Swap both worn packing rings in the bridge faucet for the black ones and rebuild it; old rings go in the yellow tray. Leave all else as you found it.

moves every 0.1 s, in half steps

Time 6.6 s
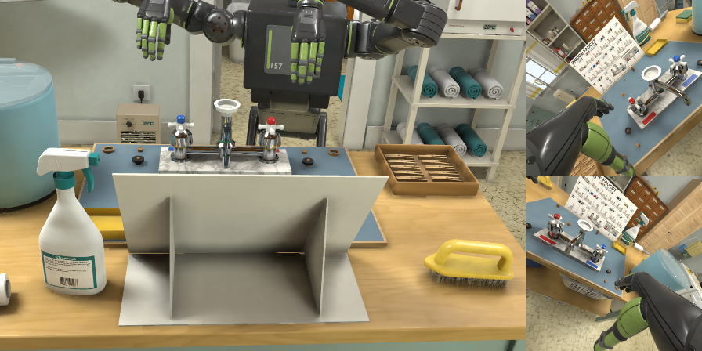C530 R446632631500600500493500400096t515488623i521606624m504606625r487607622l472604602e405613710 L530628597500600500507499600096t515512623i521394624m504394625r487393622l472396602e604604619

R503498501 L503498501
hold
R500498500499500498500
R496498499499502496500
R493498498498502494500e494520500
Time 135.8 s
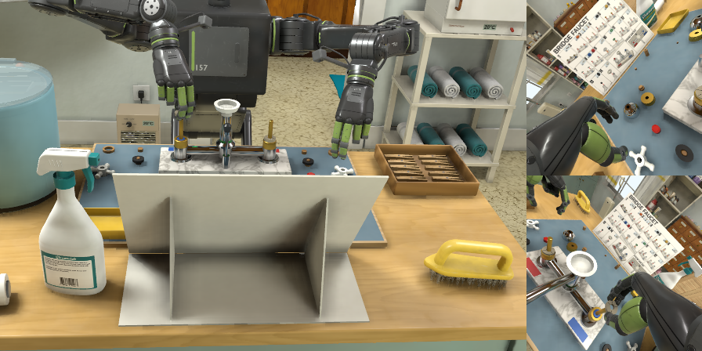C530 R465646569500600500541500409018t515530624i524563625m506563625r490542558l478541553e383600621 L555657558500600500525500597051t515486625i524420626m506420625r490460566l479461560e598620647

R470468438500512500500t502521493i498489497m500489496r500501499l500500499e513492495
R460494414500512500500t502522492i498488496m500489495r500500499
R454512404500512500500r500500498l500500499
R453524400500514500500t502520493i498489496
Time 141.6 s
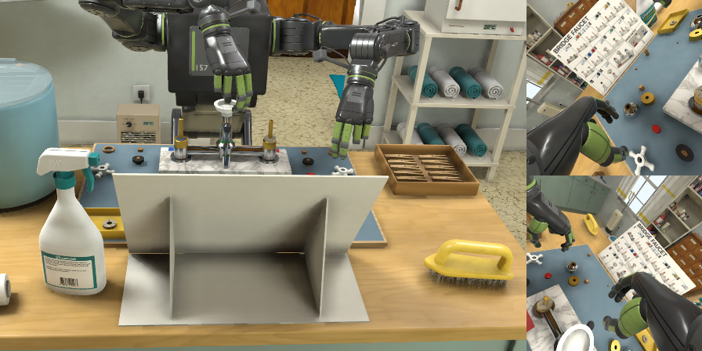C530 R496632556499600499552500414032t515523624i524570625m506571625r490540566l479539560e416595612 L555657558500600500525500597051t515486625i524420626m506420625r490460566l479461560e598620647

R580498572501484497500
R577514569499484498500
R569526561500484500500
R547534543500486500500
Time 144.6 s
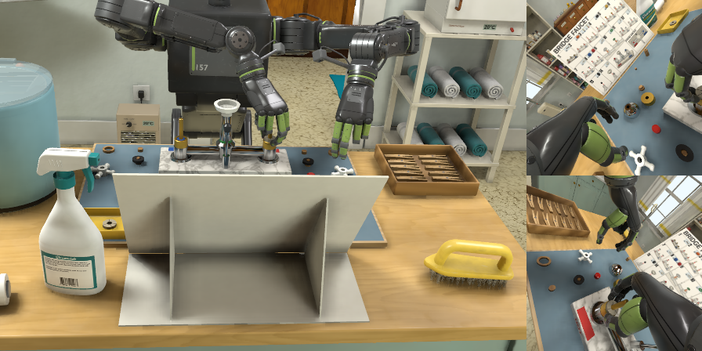C530 R515661574500600500565500424022t515528624i523565625m506566625r490540564l478539558e424602608 L555657558500600500525500597051t515486625i524420626m506420625r490460566l479461560e598620647

R499498503l501501498
R499494503
R499490503r500500499
R499490503
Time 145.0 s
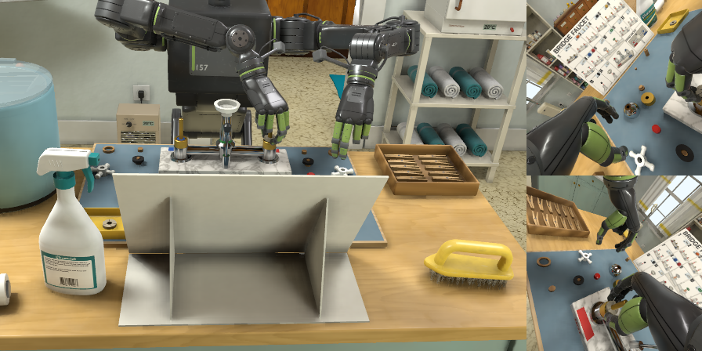C530 R515661574500600500565500424019t515530624i524563625m507565625r490541563l479540557e424601608 L555657558500600500525500597051t515486625i524420626m506420625r490460566l479461560e598620647

Rt500507498i500497499
Rt500509498m499494498r500500499l500500499
Rt500510497i500496499r500500498
Rt500511497i499496499m499493498l500500498
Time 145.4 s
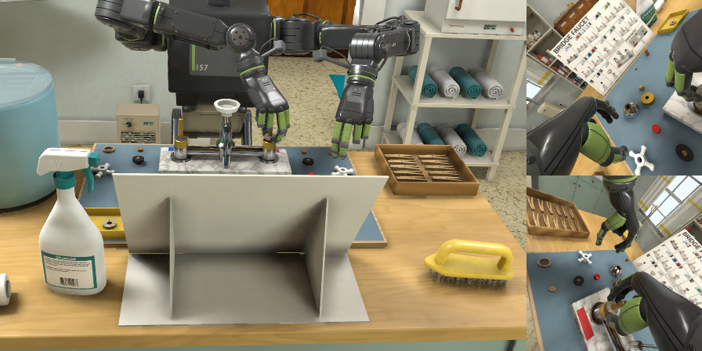C530 R516660574500600500565500424019t515530624i524562625m506565625r490541562l479540556e424601608 L555657558500600500525500597051t515486625i524420626m506420625r490460566l479461560e598620647

hold
R496496501t500513497i499495499m500492498r499501498
R496496499t500514496i499494499m500491497l500501499
Rt500515495i499493498r500501498l500501498
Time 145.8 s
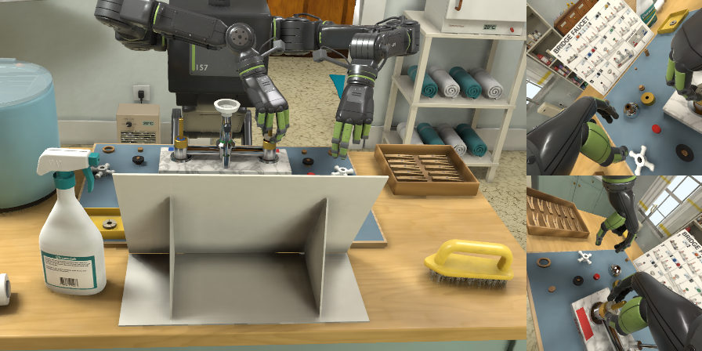C530 R515660574500600500565500424018t515531624i524562625m506564626r490541560l479540554e424601608 L555657558500600500525500597051t515486625i524420626m506420625r490460566l479461560e598620647

Rt501517495i499492498m500489496r500501498
Rt501518494r500501498
Rt501517495i499493498r500501498l500501498
R499494503t501516495i499494498
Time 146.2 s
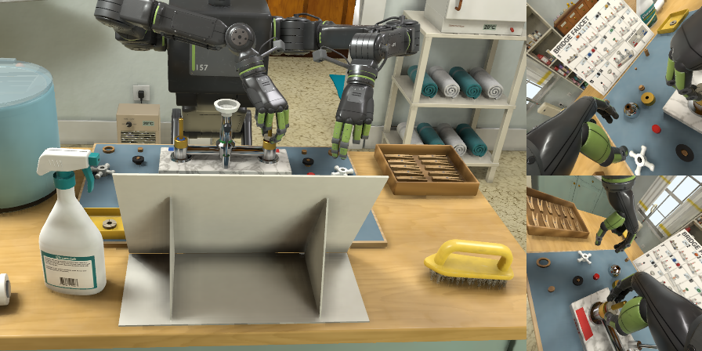C530 R515660574500600500565500424017t515531624i524561625m506564626r490542557l478541552e424601608 L555657558500600500525500597051t515486625i524420626m506420625r490460566l479461560e598620647

R499486504t500515496m500490496
R499474504t500514496i499495498r500501499
R499462503m500491496
R497446503500502500500t501514496i499496499
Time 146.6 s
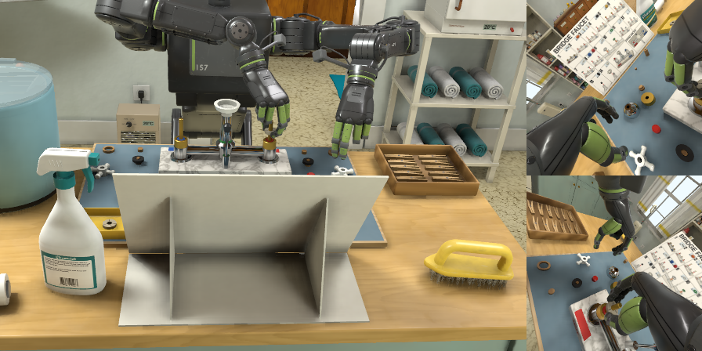C530 R516655574500600500565500424018t514530624i524561625m507564626r490543556l478542551e424600609 L555657558500600500525500597051t515486625i524420626m506420625r490460566l479461560e598620647

R497432503500504500500m499491497
R492420496500508500500
R483412487500512500500
R464418470500514500500e494472519
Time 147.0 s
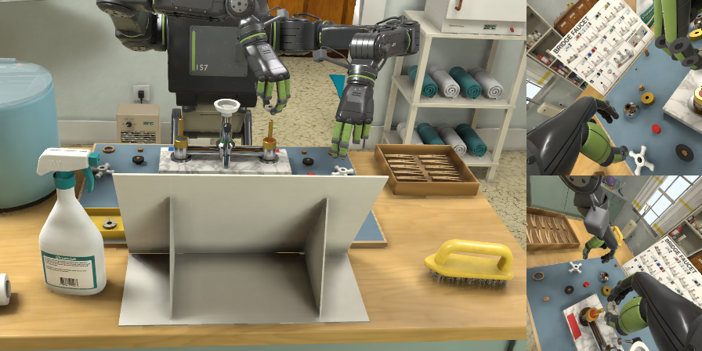C530 R514639573500600500560500420018t514530624i524562625m506564626r490543556l478542551e424594612 L555657558500600500525500597051t515486625i524420626m506420625r490460566l479461560e598620647

R443436450500514500500t501513496
R427458436500514500500
R421478430500516500500
R420496428500516500500t500512497
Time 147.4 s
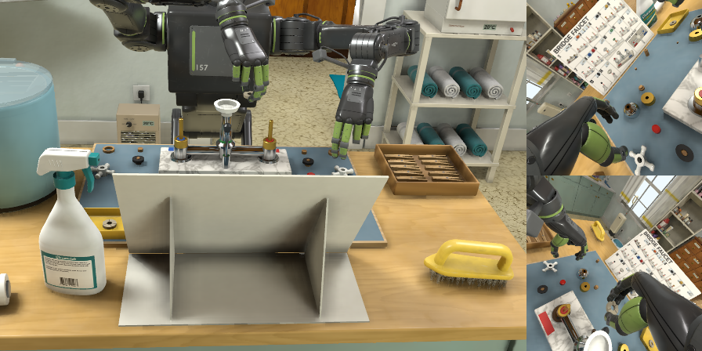C530 R501629560500600500551500414018t515530624i524562625m506564626r490543556l478542551e419593613 L555657558500600500525500597051t515486625i524420626m506420625r490460566l479461560e598620647

R422508427500514500500
R422516427500514500500
R421522430498516501500
R423530431498516501500
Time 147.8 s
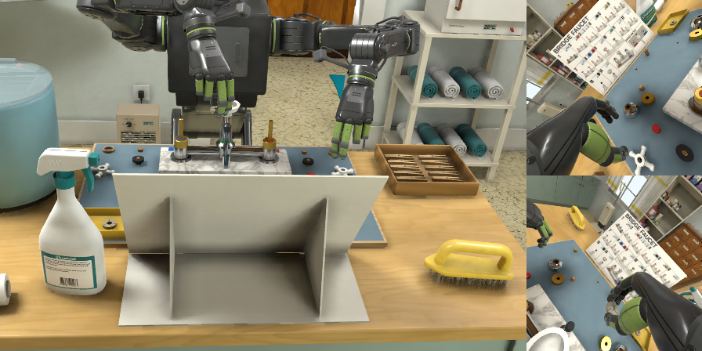C530 R484633544500600500541500409018t514530624i523561625m506564626r490543556l478542551e413598610 L555657558500600500525500597051t515486625i524420626m506420625r490460566l479461560e598620647

R424536433500514500500
R427542434500514500500
R427546434498516501500t500512497i500497499m500492497
R430550437498516501500t500514496i500496499m500492496
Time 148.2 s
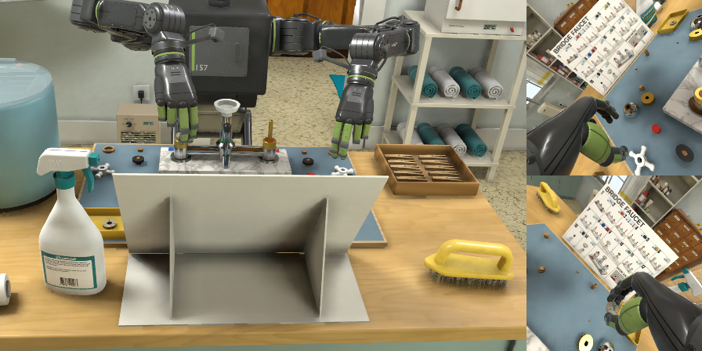C530 R471640530500600500533500405018t514530624i523561625m506564626r490543556l478542551e410605607 L555657558500600500525500597051t515486625i524420626m506420625r490460566l479461560e598620647

R432554439500514500500t500512497i500497499m500492497
R435560440500514500500
R438566443498516501500
R442566448498516501500t501514496i499496499m499491496
